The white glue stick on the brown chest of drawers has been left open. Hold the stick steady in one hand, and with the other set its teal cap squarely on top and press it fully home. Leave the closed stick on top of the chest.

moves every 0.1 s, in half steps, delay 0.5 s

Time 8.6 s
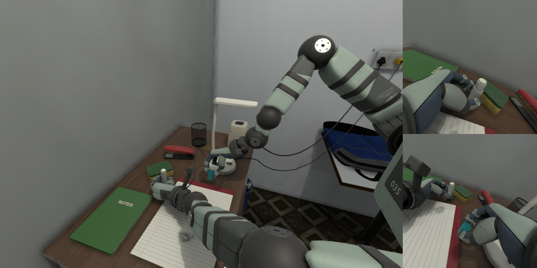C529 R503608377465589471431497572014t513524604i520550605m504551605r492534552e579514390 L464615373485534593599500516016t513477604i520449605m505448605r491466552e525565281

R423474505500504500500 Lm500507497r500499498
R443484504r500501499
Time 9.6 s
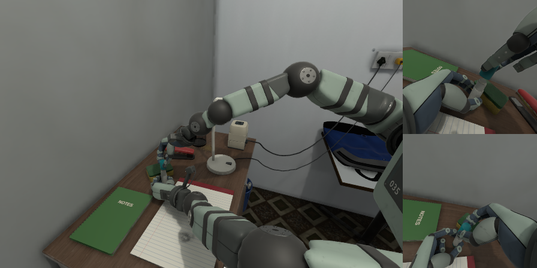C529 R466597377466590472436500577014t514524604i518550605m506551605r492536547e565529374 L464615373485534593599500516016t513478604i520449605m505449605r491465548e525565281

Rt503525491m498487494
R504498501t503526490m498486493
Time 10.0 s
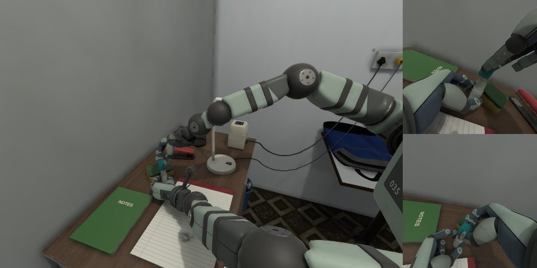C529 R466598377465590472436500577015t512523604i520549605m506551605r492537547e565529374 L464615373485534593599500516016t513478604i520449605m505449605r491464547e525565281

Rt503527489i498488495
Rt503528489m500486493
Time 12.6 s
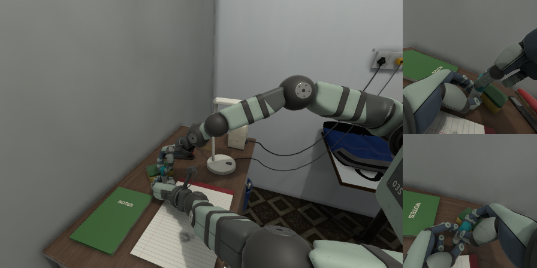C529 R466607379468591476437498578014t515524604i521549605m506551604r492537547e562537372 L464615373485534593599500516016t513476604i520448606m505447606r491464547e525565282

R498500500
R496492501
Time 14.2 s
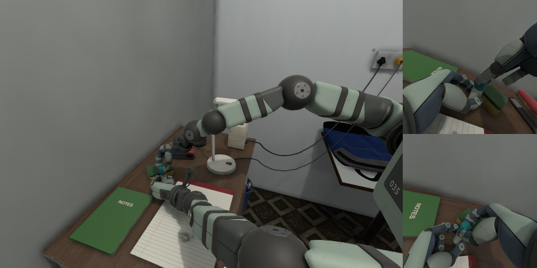C529 R465605378471593475437501577014t516525604i521551606m505552606r492537547e562536371 L464615373485534593599500516016t515478604i520449605m505449605r491464547e525564281

Rt499494499i500508499m500508499r500499502 Lt499506500i500491500m500492500r500501502
Rt498490500i499511499m500512499r500498505 L503498497t498509500i501488500m500488500r500502505
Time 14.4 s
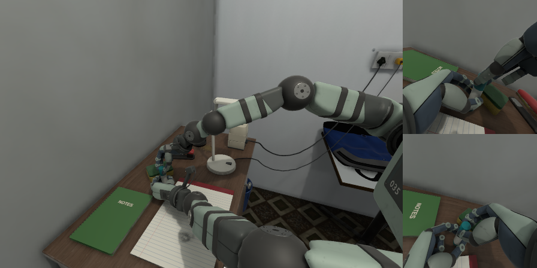C529 R465606378471593475437501577017t516523604i522552606m505553606r492537547e562536371 L464615373485534593599500516019t515479605i520447605m505448605r491464547e525565281

R506492500t498489500i498512499m500512499r500498506 L506494490t498511500i501487500m500487500r500502506
R509482504t498489500i498511500m501511500r500498506 L509488477t499511500i501489500m500488500r500501505
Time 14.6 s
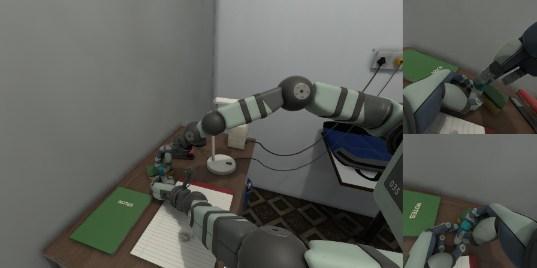C529 R465606378471593475437501577018t515523604i522553606m505554606r492537547e562536371 L464615373485534593599500516020t515479605i519447605m505447605r491464547e525565281

R520466514t499492500i499508500m501507500r500499504 L517474454t499507500i500493500r500500504
R531456523 L527462435t500502500
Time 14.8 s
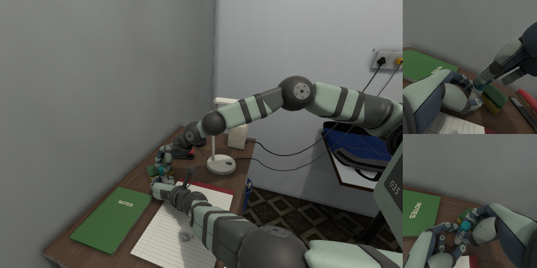C529 R465606378471593475437501577022t515521604i522556606m505556606r492536547e562536371 L464615373485534593599500516024t515481605i519444605m505445605r491464547e525565281

R544468534 L534452430
R550488541r500500501 L539452434499502502500t500499500
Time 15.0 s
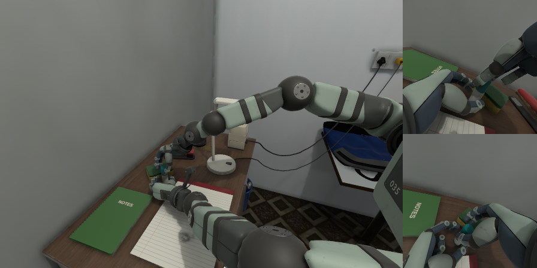C529 R466606379471593475437501577037t514514604i521563605m505564605r492535551e562536371 L464615373485534593599500516039t514487605i520436605m505436605r491466551e525564280

R545502538 L537458450
R533506531 L530468464e501476456
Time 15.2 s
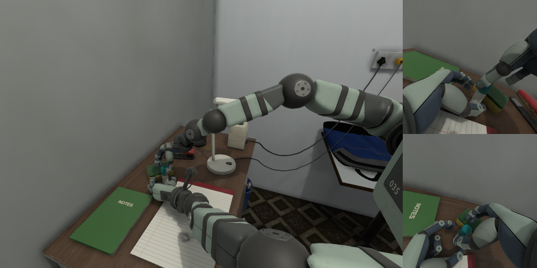C529 R467603380471593475437501577048t513509604i520569605m505570605r492534554e564532372 L466613369485534593599500516051t513493605i520430605m505430605r491466554e523561275

R519506518 L517480479e501492473
hold
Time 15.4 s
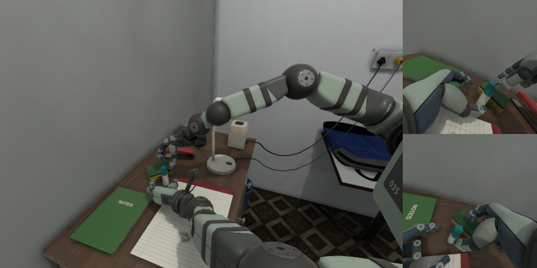C529 R471599383471592475437501577051t513507604i520571605m505571605r492534555e567527376 L469608361484534593599499517052t513493605i520429605m505429605r491466555e522555267

hold
hold
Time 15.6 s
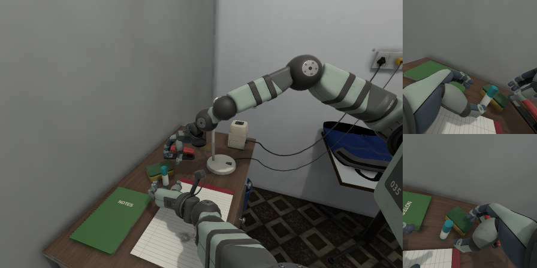C529 R475599386471592475437501577052t513507604i520571605m506571605r492534555e568525379 L472605356485534593599500516051t513493605i520429605m505429605r491466555e521552263

hold
hold
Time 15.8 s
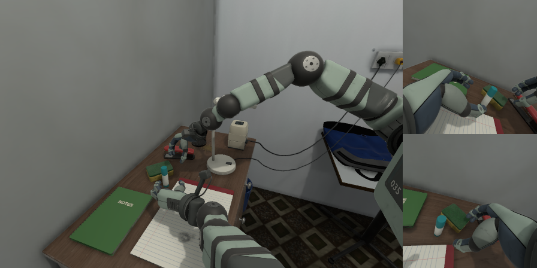C529 R478600389471592475436501577052t513506604i520571605m506571605r492534555e571522383 L475601353485534593599500516051t513493605i520429605m505429605r491466555e522548257

L502500501
hold
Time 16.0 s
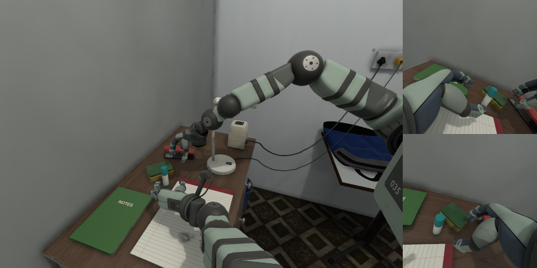C529 R478600389471592475436501577052t513506604i520571605m506571605r492534555e571522383 L475601352485534593599500516051t513493605i520429605m505429605r491466555e522548256

L502500501
hold
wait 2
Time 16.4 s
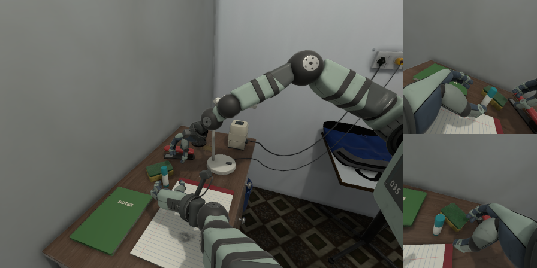C529 R478600389471592475437501577052t513506604i520571605m506571605r492534555e571522383 L475601352485534593599500516051t513493605i520429605m505429605r491466555e522549257

hold
hold
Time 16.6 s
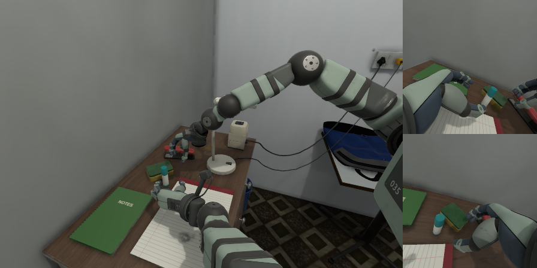C529 R478600389471592475437501577052t513506604i520571605m506571605r492534555e571522383 L475602353485534593599500516051t513493605i520429605m505429605r491466555e522549257

hold
hold
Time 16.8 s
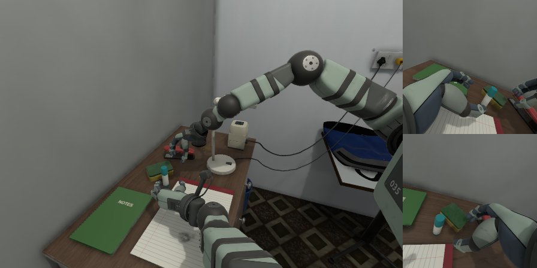C529 R478600389471592475437501577052t513506604i520571605m506571605r492534555e571522383 L475602353485534593599500516051t513493605i520429605m505429605r491466555e522549257

hold
hold
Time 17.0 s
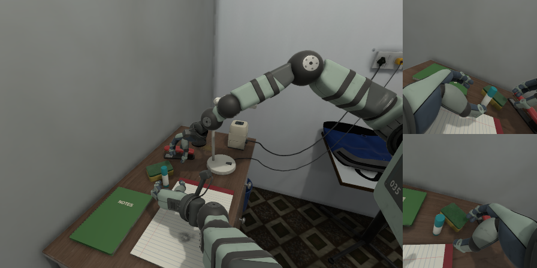C529 R478600389471592475437501577052t513506604i520571605m506571605r492534555e571522383 L475602353485534593599500516051t513493605i520429605m505429605r491466555e522549257

hold
hold
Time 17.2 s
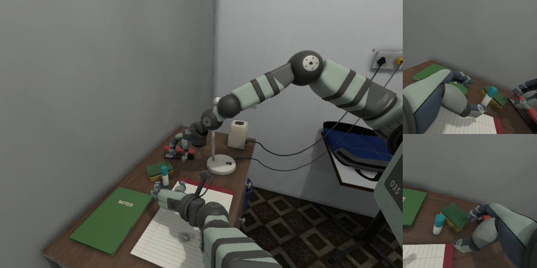C529 R478600389471592475437501577052t513506604i520571605m506571605r492534555e571522383 L475602353485534593599500516051t513493605i520429605m505429605r491466555e522549257

done
